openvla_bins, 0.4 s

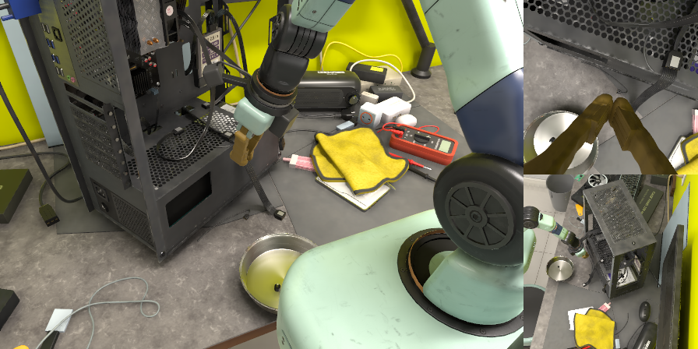R -31 -34 622, -33 59 73, 51 -54 67, 0. Camera 564, 3 -76 -65

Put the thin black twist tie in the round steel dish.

105 100 149 132 125 130 0
